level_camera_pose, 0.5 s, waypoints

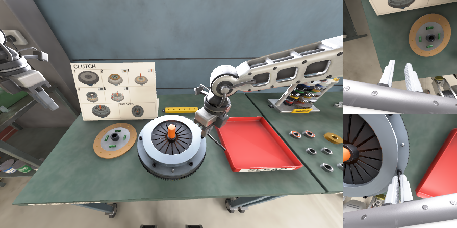R 127 348 252, 0 100 0, 80 0 60, 5. L -419 256 298, 0 100 0, 94 0 -34, 24. Base. Head 0 45. Camera 489, 0 71 71, 100 0 0
R532587313500600500580500560005 L395564325500600500594500466024 B500500500 E500500

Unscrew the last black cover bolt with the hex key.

R532587314500600500485500599000
